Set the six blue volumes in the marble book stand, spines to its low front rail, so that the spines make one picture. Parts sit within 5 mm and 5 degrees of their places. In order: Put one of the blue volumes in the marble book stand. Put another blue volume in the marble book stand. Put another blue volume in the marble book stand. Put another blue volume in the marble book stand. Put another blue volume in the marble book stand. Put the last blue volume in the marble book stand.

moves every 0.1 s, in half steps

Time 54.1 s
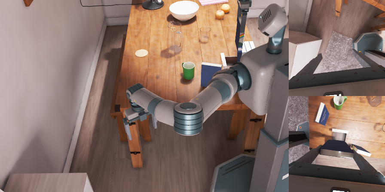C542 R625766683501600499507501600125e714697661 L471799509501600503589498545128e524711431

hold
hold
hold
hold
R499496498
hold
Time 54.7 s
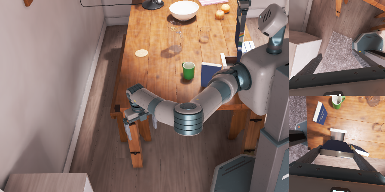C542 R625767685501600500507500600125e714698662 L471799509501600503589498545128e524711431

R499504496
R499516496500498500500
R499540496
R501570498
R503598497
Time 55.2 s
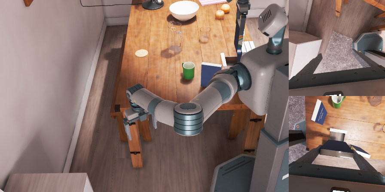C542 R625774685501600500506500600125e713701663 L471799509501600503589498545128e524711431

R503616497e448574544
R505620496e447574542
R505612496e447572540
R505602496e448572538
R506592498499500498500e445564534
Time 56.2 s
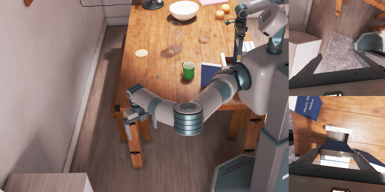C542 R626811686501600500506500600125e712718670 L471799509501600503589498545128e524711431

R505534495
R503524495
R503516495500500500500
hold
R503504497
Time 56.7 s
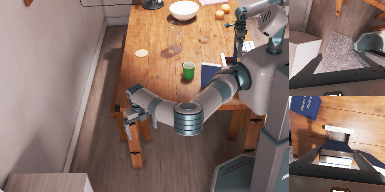C542 R626815685501600499506500600125e711721671 L471799509501600503589498545128e524711431

hold
hold
R503500497500500500500
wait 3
R503498495500500500500
hold
hold
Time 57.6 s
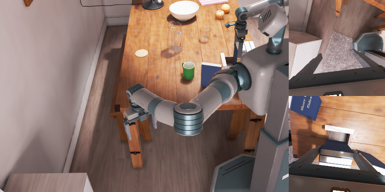C542 R626815685500600499506500600125e712721671 L471799509501600503589498545128e524711431

hold
R503502497500500500510
hold
R501498498
R501490498499500498500
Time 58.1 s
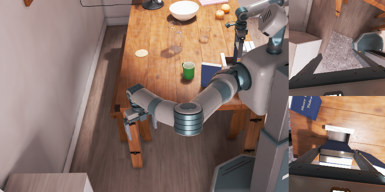C542 R626815685500600499506501600128e712721671 L471799509501600503589498545128e524711431

R499474498
R499452498
R499434498
R501430498
R505436503
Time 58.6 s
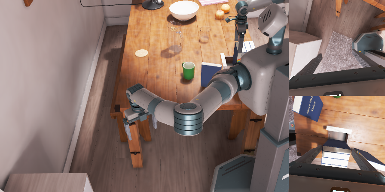C542 R626805686501600499506501600128e713717670 L471799509501600503589498545128e524711431

R511450524500502500500
R521462552498504501500e464510512
R535478588496508501500e463524517
R548492611494510500500e458534520
R554502624494512500500
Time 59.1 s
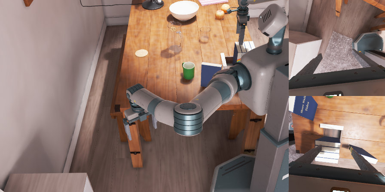C542 R631799700500600497510503599128e716716668 L471800509501600503589498545128e524711431

R553508628494512500500
R551510629494512500500
R548514624494510500500
R541522609494506500500
R531532589494502500500
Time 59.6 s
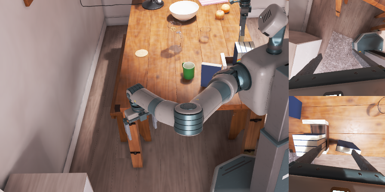C542 R641801727499600491520509598128e713721670 L471799509501600503589498545128e524711431

R520540555
R507542523498494499500
R494534493
hold
hold
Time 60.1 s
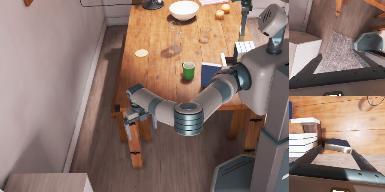C542 R646805738498600491525509596128e709726673 L471799509501600503589498545128e524711431

hold
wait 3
R477514448
R476518446
R476526446
R476532446
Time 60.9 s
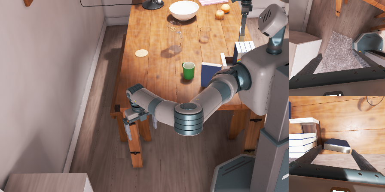C542 R646806739498600492525509596128e709726673 L471799509501600503589498545128e524711431

R476536446
R478538444
R478542444
R480546450499486498500
R481550455505486496500
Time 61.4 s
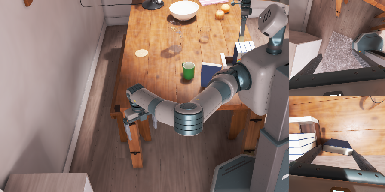C542 R645812738498600492525508597128e710729673 L471799509501600503589498545128e524711431

R482552459509488495500
R482546459509488495500
R483534461507488496500e422536520
R482522459501488498482e417534522
Re416528520
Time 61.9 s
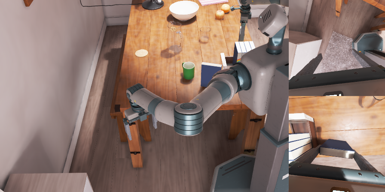C542 R646818738500600499525501597128e711730673 L471799509501600503589498545128e524711431

hold
hold
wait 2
R482506459
R482488459
R484462459
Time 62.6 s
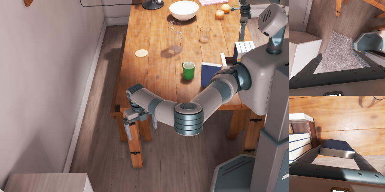C542 R646818738500600499525501597125e711729673 L471799509501600503589498545128e524711431

R484420459498486499500
R484386459
R481358455497486497500
R478346450
R472346439499484496500
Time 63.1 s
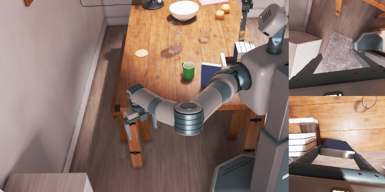C542 R646795738500600499525501597125e712719670 L471799509501600503589498545128e525711431

R466352424499482496500
R455370399499480496500e420452502
R444392377499480496500e423456501
R434426355499480498500e430466503
R428458342499478498500e432482509
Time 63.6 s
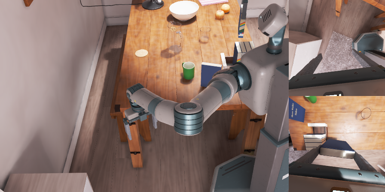C542 R638769725500600500520500598125e713705665 L471799509501600503589498545128e524711431

R425482336498478499500e429488512
R425496336498480499500
R426500342498482499500
R432502355
R443502381500490500500
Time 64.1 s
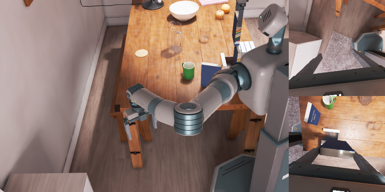C542 R624766697500600501510499600125e711699663 L471799509501600503589498545128e524711431

R460502410498492501500
R475500443
R487500468
hold
R498498494500500500500
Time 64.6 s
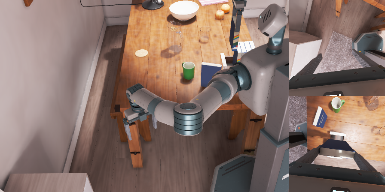C542 R618767685500600500506500600125e707698663 L471799509501600503589498545128e524711431

hold
R501496496
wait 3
R501494498
hold
hold
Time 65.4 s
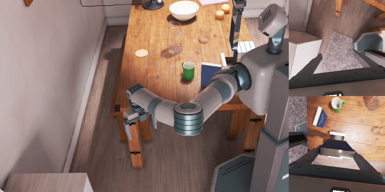C542 R618767685500600500506500600125e707698663 L471799509501600503589498545128e524711431

R501496496
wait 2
R501510496
R503528495498502501500
R503558495e447546532
R503586497e448558536
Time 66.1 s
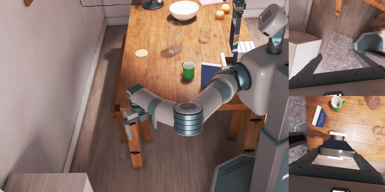C542 R618772685500600500507500600125e708699664 L471799509501600503589498545128e524711431

R503608497499500498500e445570541
R503618495e446578542
R505614495e443578541
R505608496e446576538
R506596498e445572534
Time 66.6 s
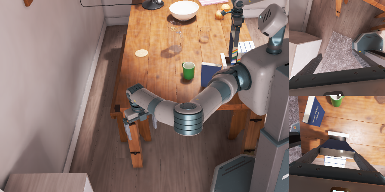C542 R619795685501600500507500600125e706709668 L471799509501600503589498545128e524711431

R506588498
R506578500
R506570500499500498500
R508558500
R506548498
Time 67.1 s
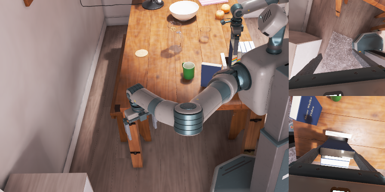C542 R620810686501600499507501600125e705717671 L471799509501600503589498545128e524711431

R505536496
R505528496
R505520495
R503512497
hold
